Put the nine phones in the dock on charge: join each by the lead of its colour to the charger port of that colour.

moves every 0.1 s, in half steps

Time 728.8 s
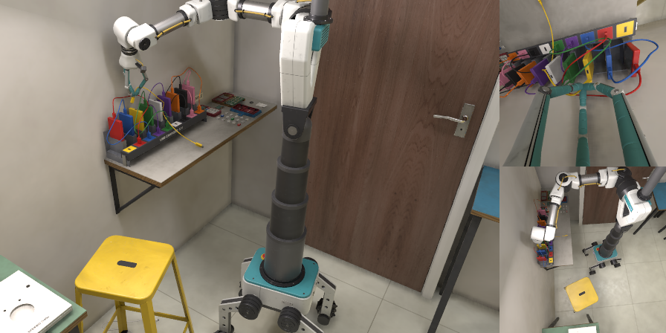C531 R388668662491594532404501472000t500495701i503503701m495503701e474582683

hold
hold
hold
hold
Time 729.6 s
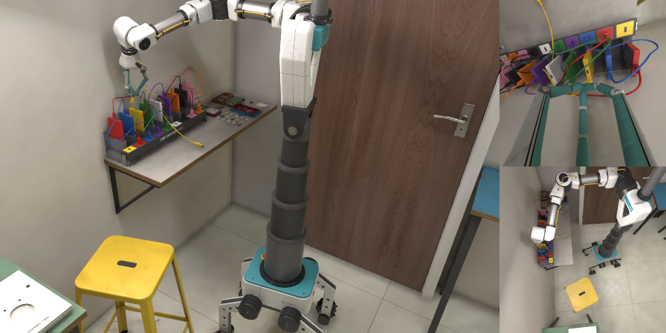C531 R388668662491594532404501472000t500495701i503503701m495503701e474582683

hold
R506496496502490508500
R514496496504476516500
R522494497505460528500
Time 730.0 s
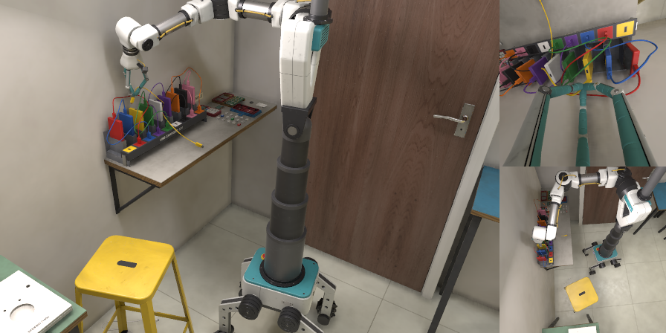C531 R388668662486594532406497467000t500495701i503503701m495503701e476582686

R530494497509446534500
R530496495513434528500
R526496493518426516500e552492569
R516496492526422501500e531478537
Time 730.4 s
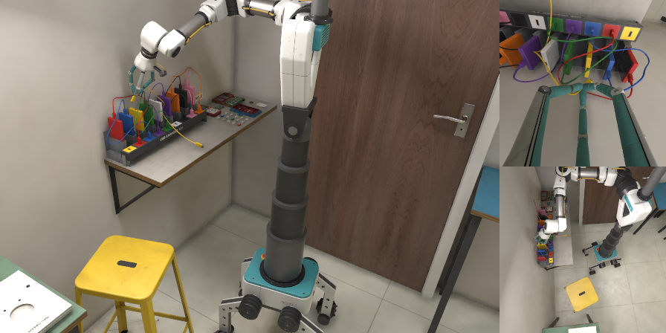C531 R391667662460587529424487436000t500495701i503503701m495503701e486581700

R508496492532422489500
R502498494536424481500
R500498496539426477500
R500498496539426477500
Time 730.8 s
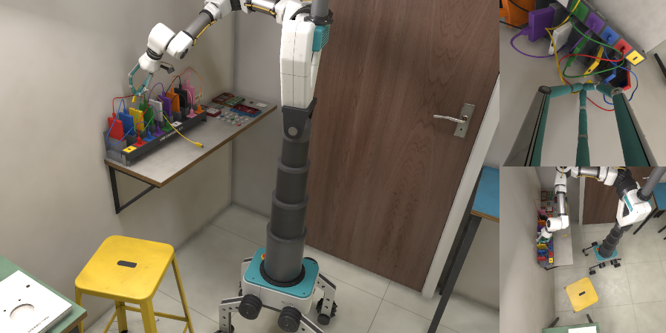C531 R391667661455585527460507409000t500495701i503503701m495503701e487576701

R500498498539426479500i484489492e498466492
R500502500536424483500
R498506504530424487500
R498512506524428491500i483489492m516490492
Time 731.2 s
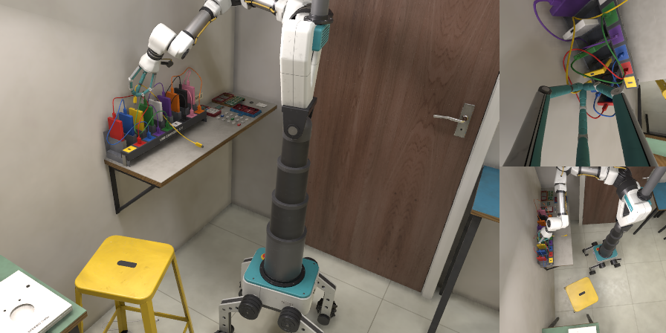C531 R391667661453585524504530405000t500495701i503503701m495503701e488571701

R496512508516438494500m517490492
R496520506510456498500t500515494i482488491m517489492
R498524502504472500500m518489491
R500520498t500516494i481488491
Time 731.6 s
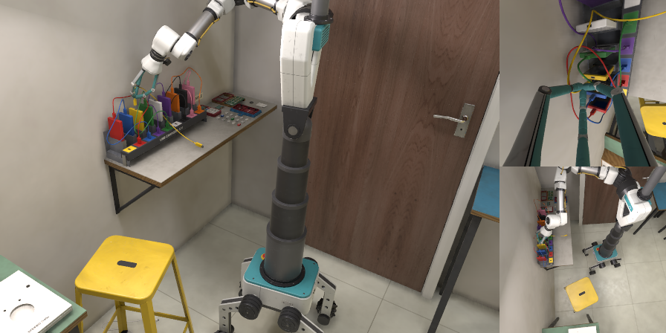C531 R390670663449585517531536412000t500495701i503503701m495503701e490572704

Rm519489491
Rt500517493i480487490m519488490
Rm520488490
R502498498i479486489
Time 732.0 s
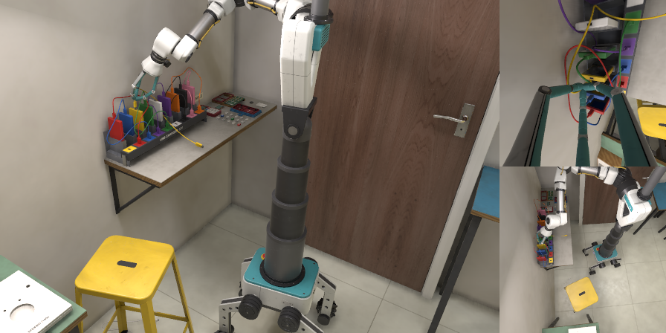C531 R389672662449585515534536413000t500495701i503503701m495503701e491573705

Rt500518493m521487490
Ri478486489
Rt500519492m522487489
R502498496498506498500t500522491i474484486m525485487
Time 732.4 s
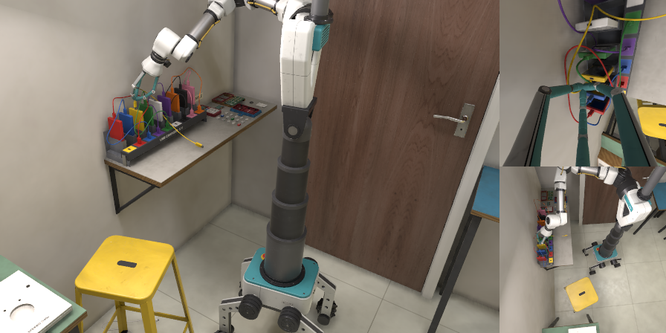C531 R390672662449585515534536413000t500495701i503503701m495503701e491573705

R500496496494518496500t500523490i473483485m527484486e490492488
R498494496490532494500i472482485m527484485
R496490496484548492500
R496490496480562490500
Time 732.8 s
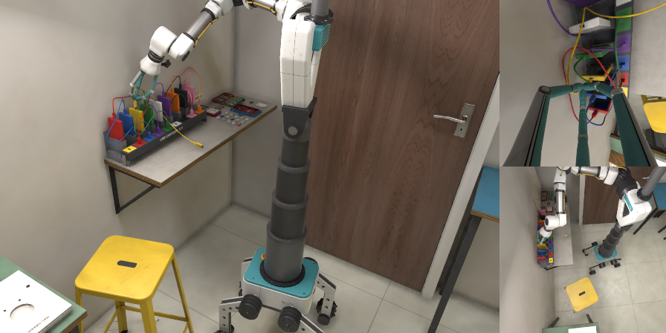C531 R389672663454587518521530407000t500495700i503503701m496503701e488572702

R496490496478572489500t500516494i481487491m519489491
R496490494480576490500i481488491m518489491
R496492494482578490500e465506453
R496494494486580492500e463506447
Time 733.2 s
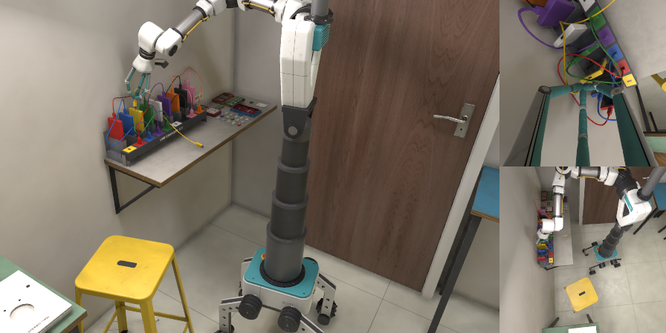C531 R389671663468592523481518403000t500495701i503503701m495503701e483573696

R496494494490582492500
R498496494492582494500
R496498494496582494500
R496500494500582494500e462522427
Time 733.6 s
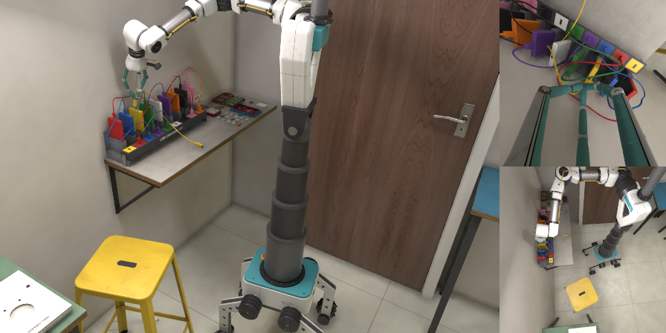C531 R390671663485594529439515422000t500495701i503503701m495503701e476575686

R496500492506582494500
R496500490508580496500
R496502492510574496500
R496502494508564496500
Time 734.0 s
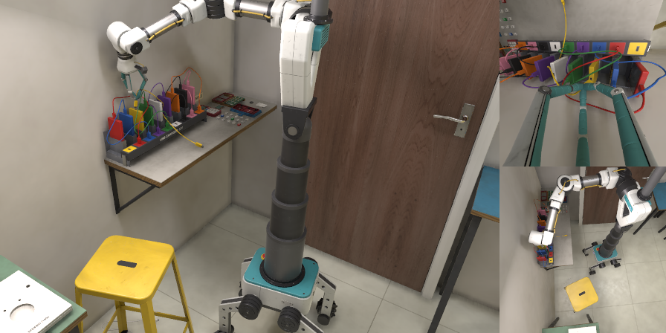C531 R390672662504593535411519459000t500495701i503503701m495503701e470580672

R498502496508552498500
R500500496506536498500
hold
hold
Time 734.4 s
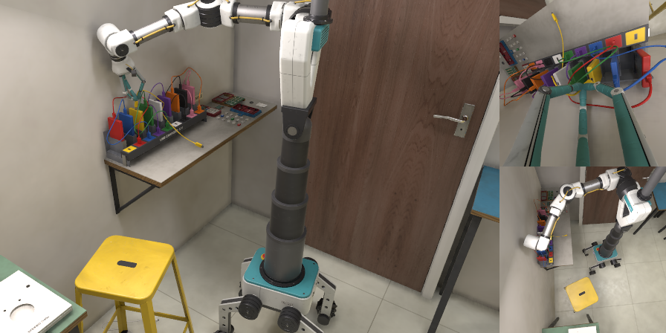C531 R390672662514592536404522482000t500495701i503503701m495503701e466584662

hold
hold
hold
hold
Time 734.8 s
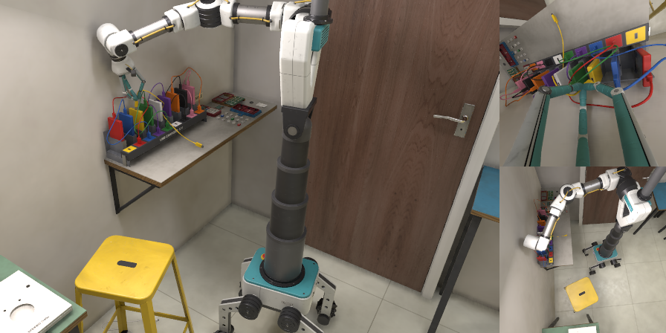C531 R390672662514592536404522483000t500495701i503503701m495503701e466584661

hold
Rt500514495i483489492m516490493
R502496498500498500500t500512495i485490493m514491493
R504496498498488500500t500511496i487491494m512492494
R504494500496472500500t500510497i488492495m511493495
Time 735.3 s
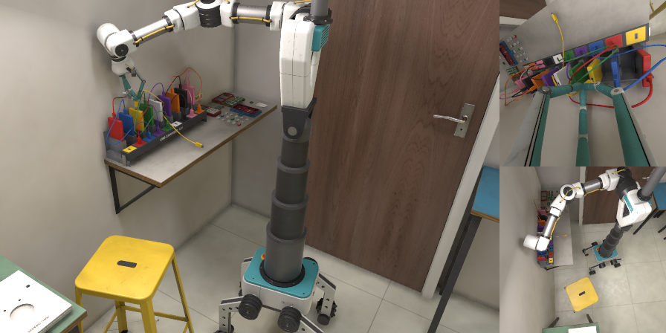C531 R390672662514592536404522482000t500495701i503503701m495503701e467584662

R506492500496454502500i489493495m510493496e515468552
R506492502496438502500t500509497i490493496e520464564
R508492502496426500500m509494496e526464571
R508494502498420500500e530470573
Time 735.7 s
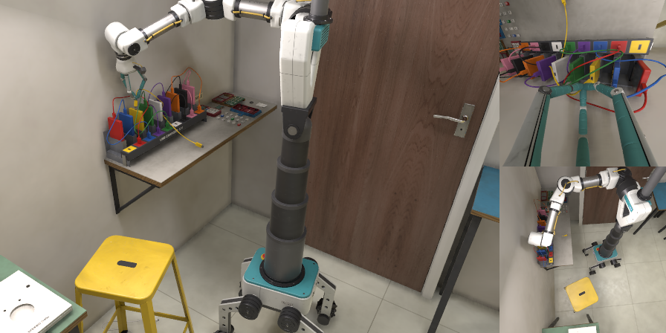C531 R389671663503593537412520456000t500495701i503503701m495504701e470578673

R508496502500420500500
R506498502502426502500
R506500500504438502500
R504498500504454502500
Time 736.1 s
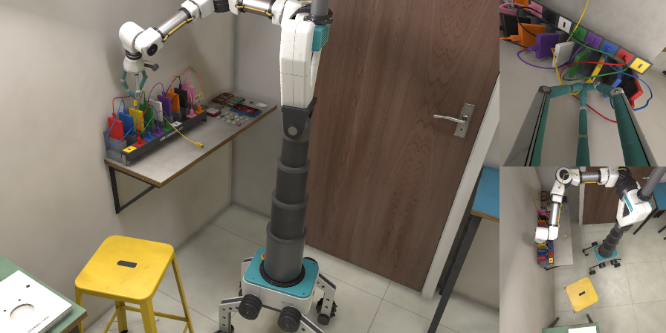C531 R389671664486593535440520422000t500495701i503503701m495504701e475574684

R504498498502472500500
R502498498
hold
hold
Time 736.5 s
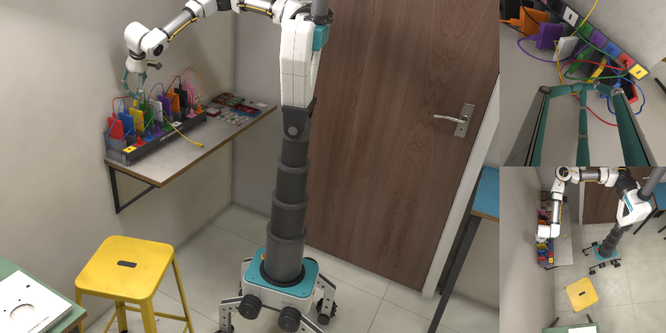C531 R389671664481592533454521414000t500495701i503503701m495504701e477574687

hold
hold
R502480496500510502500
R502460494498524504500
R504430492494540506500m510493496e498468488
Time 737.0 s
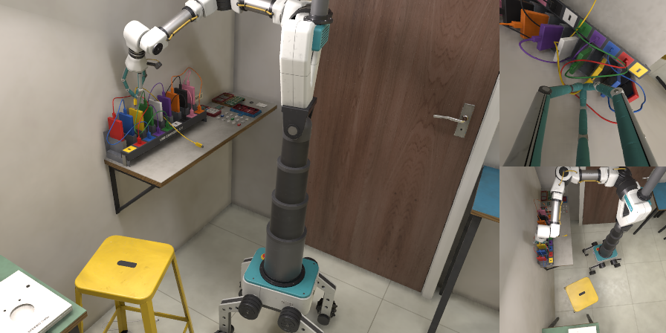C531 R389669664481592533450520416000t500495701i503503701m495504701e477573686

R506412490492554506500e498458482
R512402486490564508500e500454482
R522404481490572510500e504456486
R539418469490576514500e508458494
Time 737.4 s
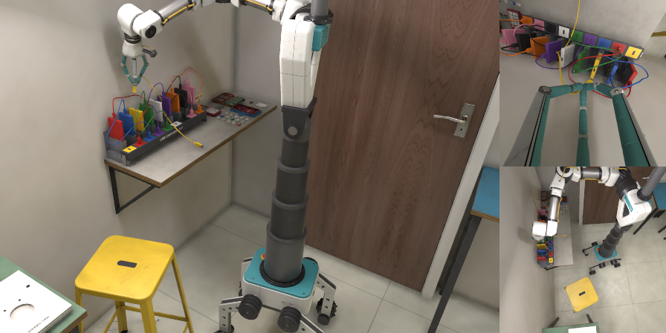C531 R391655662489594533423513437000t500495701i503503701m495504701e477565684

R553434461490576516500e512460502
R563456455492570516500
R565470458492564516500
R559482461494554512500
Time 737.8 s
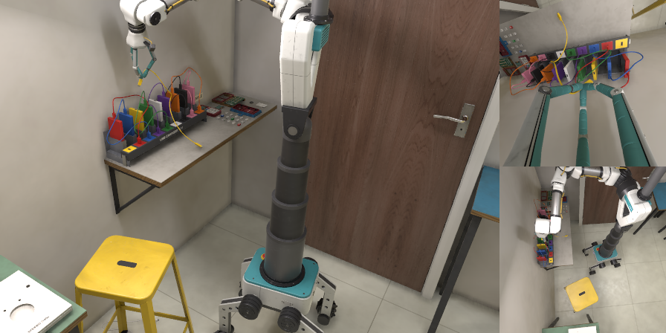C531 R401646655493595532404502474000t500495701i503503701m495504701e479559685

R545486469496542510500
R529492479498526506500
R514496488
hold
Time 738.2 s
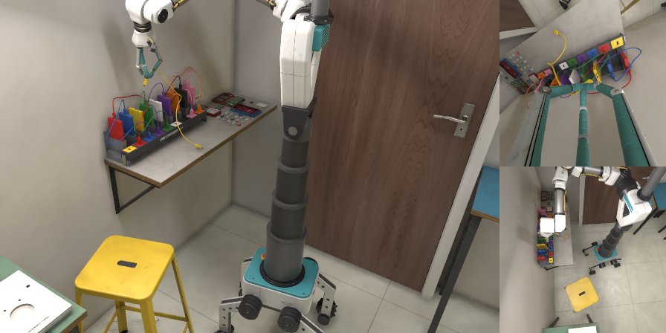C531 R407644652495595531400497492000t500495701i503503701m495504701e481557686

hold
hold
hold
hold
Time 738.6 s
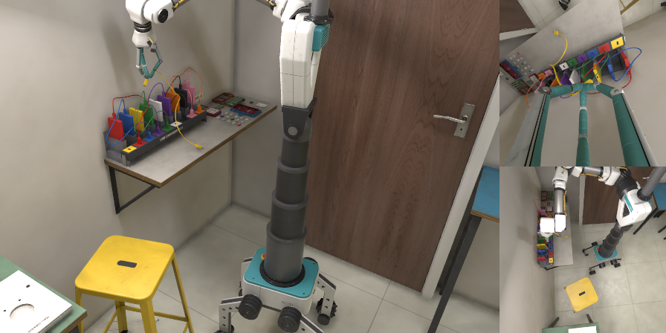C531 R407644652495595531400497493000t500495701i503503701m495504701e481557686

hold
R500498496
hold
hold
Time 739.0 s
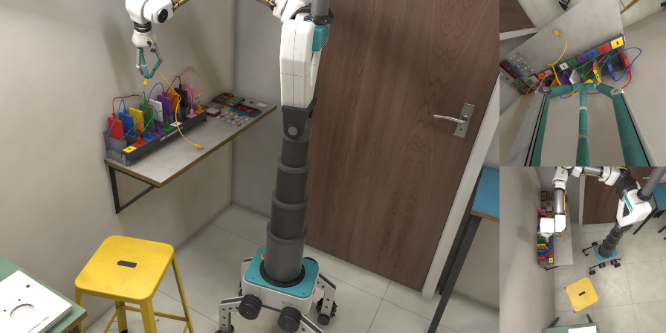C531 R407645652495595531400497493000t500495701i503503701m495504701e481557686

R502496496
hold
hold
hold
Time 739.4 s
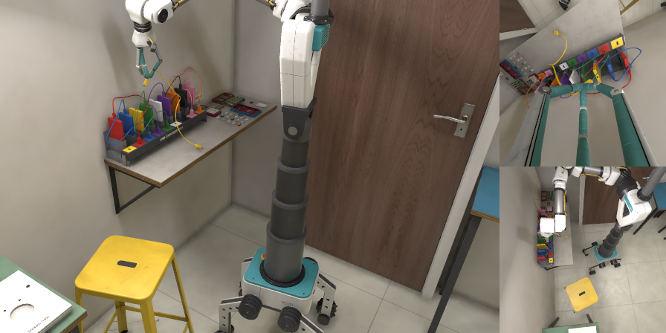C531 R407644651495595531400497493000t500495701i503503701m495504701e481557686

R496500496498512502500
R490502498494526506500
R480506498492546510500e492512492
R476508499488560514500e490510490
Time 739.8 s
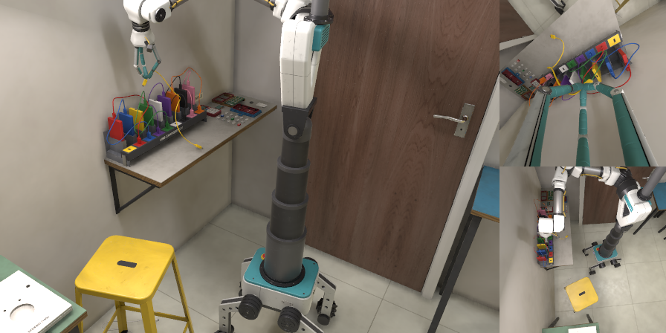C531 R405645651496595530400495501000t500495701i503503701m495504701e480558685

R472508499486572516500
R470510503486578516500
R466516507484582516500
R462528515486582514500i490493495
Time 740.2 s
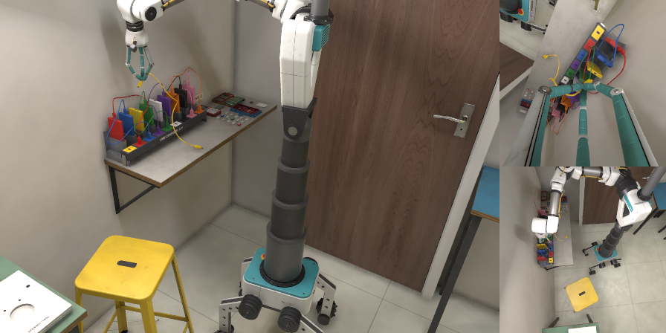C531 R400647652499598522413488548000t500495701i503503701m495504701e478561683

R459552529486574510500e482546492
R459576541490562504500t500510496i488492495m512492495e480558486
R469594539492544500500t500509497i490493496m510493496e478564483
R481598528496526498500
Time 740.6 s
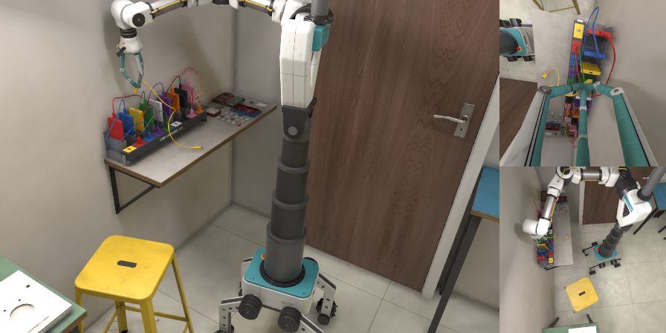C531 R394657656502599515436490576000t500495701i503503701m495504701e475569681

R496586514
R502568502500504500500
R504540498
hold
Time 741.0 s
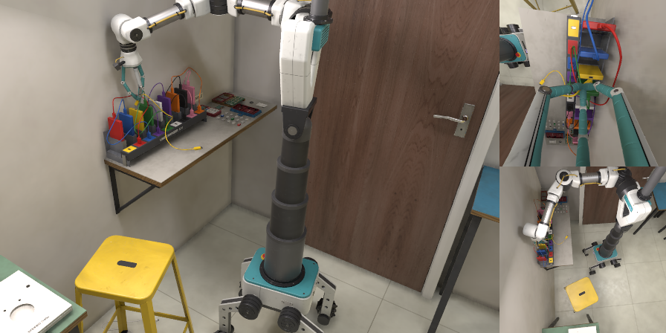C531 R393671659505599514442492581000t500494701i503503701m495504701e473577680

hold
hold
hold
hold
R500500496500506500500
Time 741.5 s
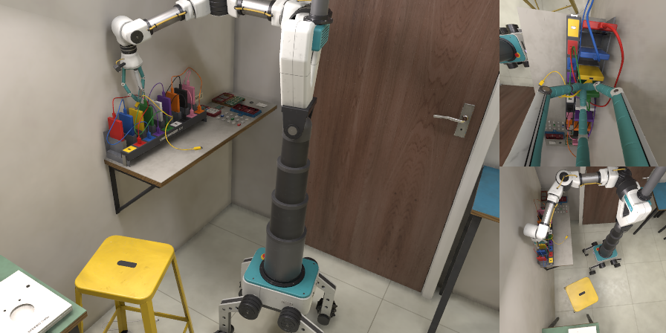C531 R393672659505599514442491581000t500494701i503503701m495504701e473577681

R500502494502512502500
R500504494502518502500
R498504494504522502500
R498504496502522502500
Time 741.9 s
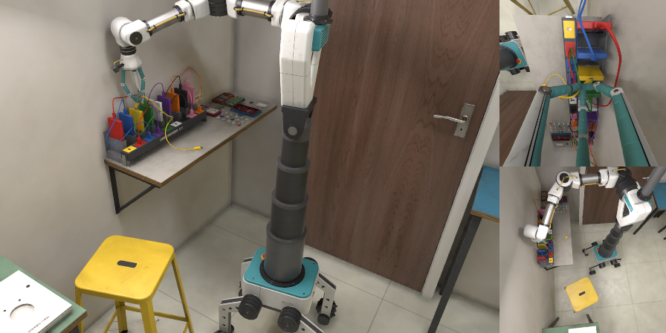C531 R392673659505599514451490587000t500494701i503503701m495504701e473578679

R498504494502518502500
R500502494502512500500
R502500496
hold
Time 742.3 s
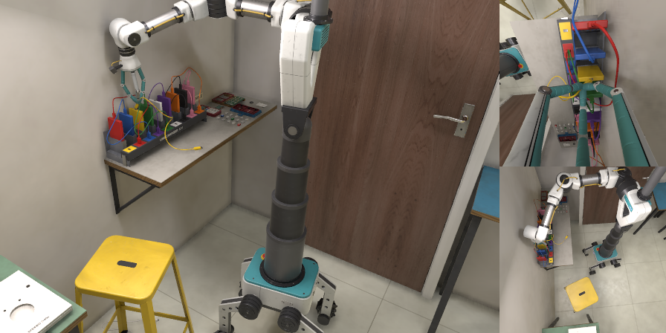C531 R392674659506599515457489590000t500494701i503503701m495504701e472579678

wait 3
R502498498
hold
R502500500
R502502498
R502504498
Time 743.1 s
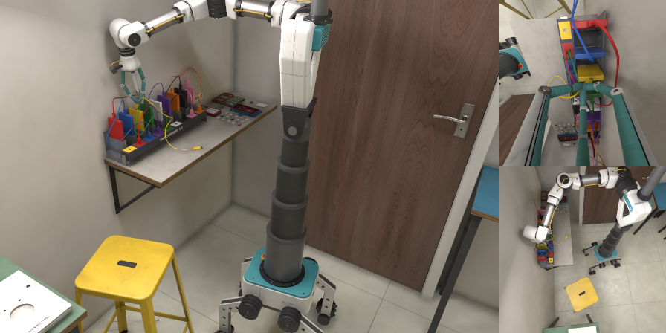C531 R392675659506599515457489590000t500494701i503503701m495504701e472579678

R502504498
hold
hold
hold
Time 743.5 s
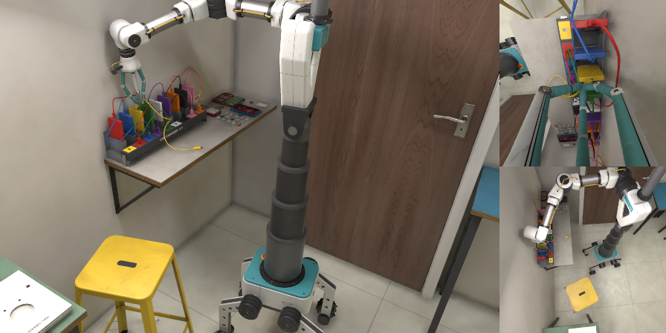C531 R392675659506599515457489590000t500494701i503503701m495504701e472580678

hold
hold
hold
Ri490493495
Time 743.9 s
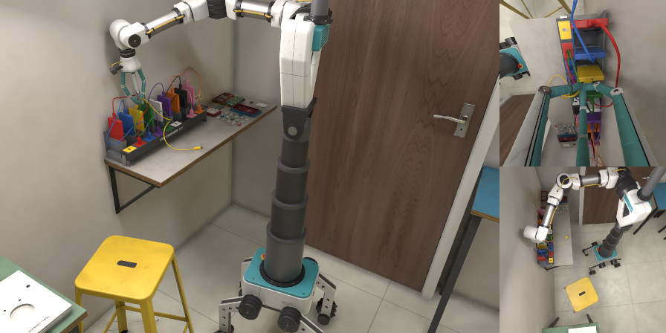C531 R392675659506599515457489590000t500494701i503503701m495504701e472580678

hold
R502496496500500502500t500510496i489492495m511493495
R500496498
R498494500498498504500
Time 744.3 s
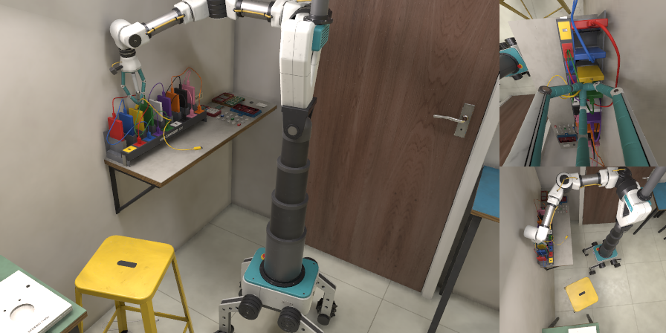C531 R392675659505599515457489590000t500494701i503503701m495504701e472580678

R496494502498496506500
R496492502498494506500m512492495
R496492502498494508500t500511496i488492494e506490512
R496492502498494508500
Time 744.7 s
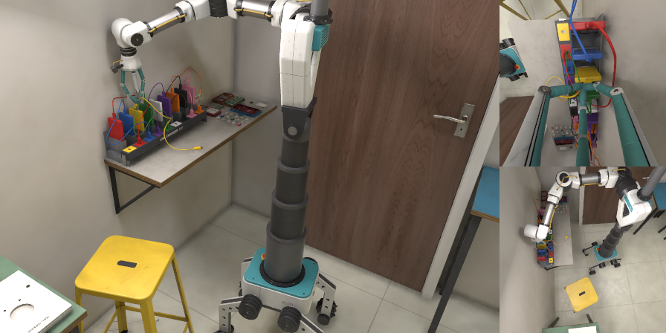C531 R391675660502599514456489589000t500494701i503503701m495504701e473579681

R494494502498494508500t500509497i490493496m510493496
R496494502496494508500
hold
hold
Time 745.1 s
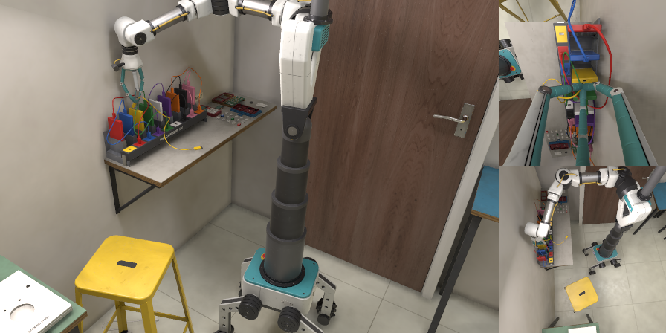C531 R389674660497599512453488588000t500494701i503503701m495504701e475577684

hold
hold
hold
R504496494500502494500
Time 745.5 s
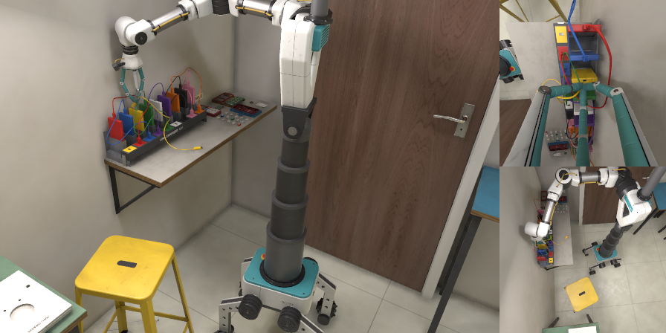C531 R389674660497599511453488587000t500494701i503503701m495504701e475577684

R508496492500504488500
R510496490500504482500
R510498490500504482500
R508500492500502486500
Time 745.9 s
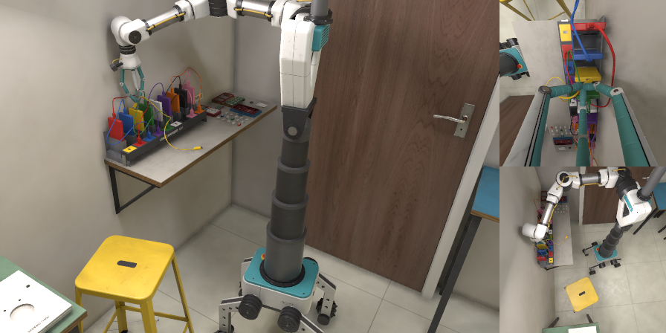C531 R391674659505599511454492588000t500494701i503503701m495504701e473579679

R506502496
R504504498
R502504498
R502504498
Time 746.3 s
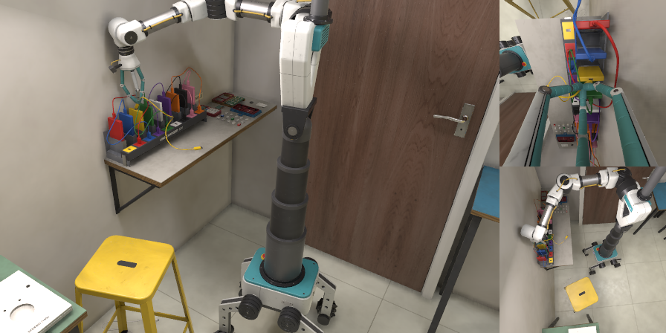C531 R392675659509599511454494589000t500494701i503503701m495504701e472580677

R500502498
Ri490493495
Rt500511496i488492495m512492495
Rt500512496i487492494m513492494
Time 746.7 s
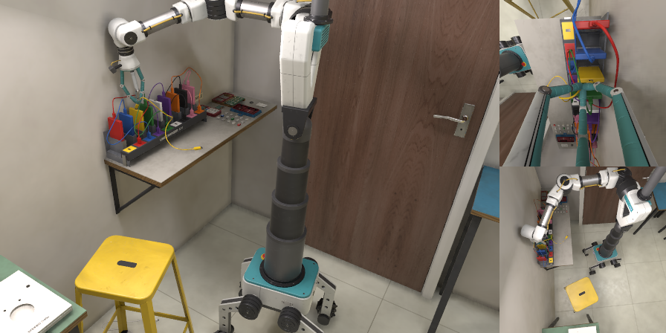C531 R391675659509599511454494589000t500494701i503503701m495504701e471580677

hold
hold
hold
R502496498
R502492498
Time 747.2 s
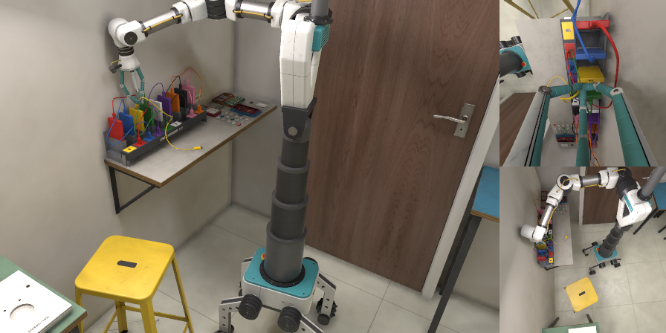C531 R391675659509599511454494589000t500494701i503503701m495504701e471580677

R502488498502500504500
R504486496504500508500
R506488496t500509497i490493496m510493496
hold
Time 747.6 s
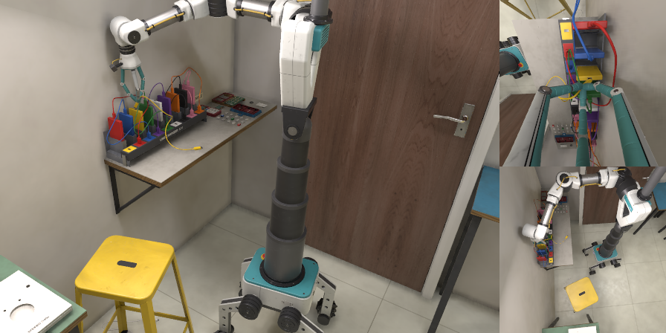C531 R392673659505599513454491588000t500494701i503503701m495504701e473578679

R504496496
hold
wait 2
R502498496
R502502496
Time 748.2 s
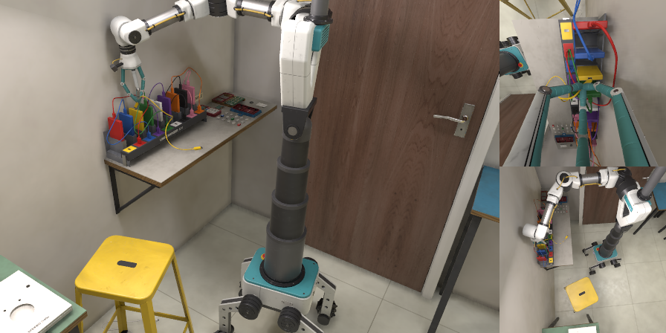C531 R392673659505599513454491588000t500494701i503503701m495504701e473578679

R502504496
R504506496
R504504496
R502504498
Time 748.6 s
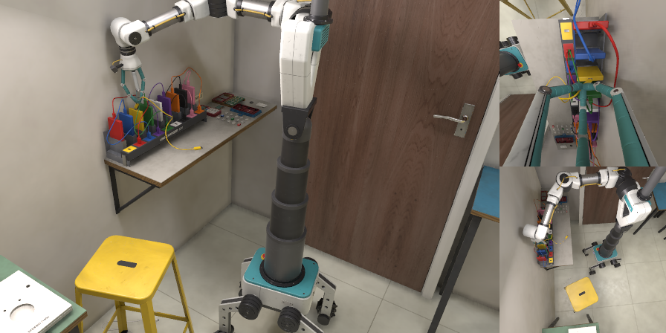C531 R392674659505599513454491588000t500494701i503503701m495504701e473579679

R502504498
hold
hold
R502500498
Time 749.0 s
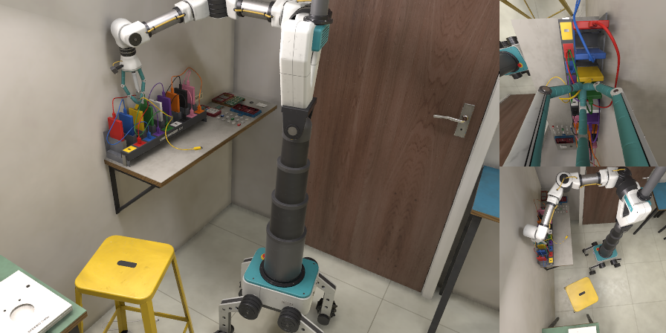C531 R392675659505599513454491588000t500494701i503503701m495504701e473579679

hold
Ri490493495
hold
hold
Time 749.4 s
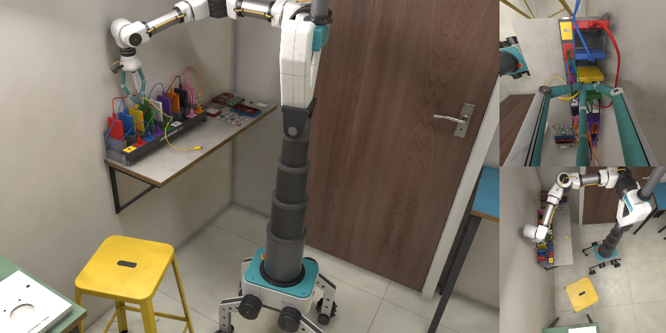C531 R392675659505599513454491588000t500494701i503503701m495504701e473579679

hold
hold
R500498496502510500500
R498498494502518500500
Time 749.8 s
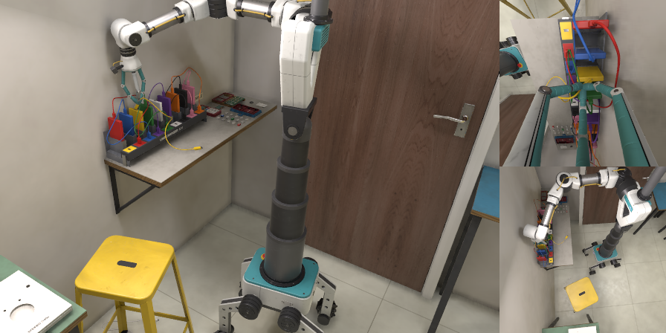C531 R392675659505599513455491589000t500494701i503503701m495504701e473579679

R498498494500526500500
R498498494500528500500
R498498496500528500500e492504482
R498498496500524502500
